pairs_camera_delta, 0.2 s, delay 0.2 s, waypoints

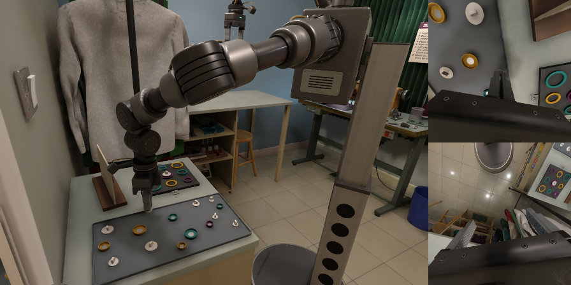R 87 -430 1087, -3 92 38, -52 31 -80, 110. L -198 186 740, -4 92 39, -2 -39 92, 4. Base. Camera 504, 3 -92 -38

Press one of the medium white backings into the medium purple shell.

R: position x=+1 y=+1 z=+0 | L: position x=+18 y=-46 z=+41 rotation rx=+0.0 ry=+0.1 rz=-0.1 grip=-4 | base forward=+0 left=+0 turn_left=+0.0
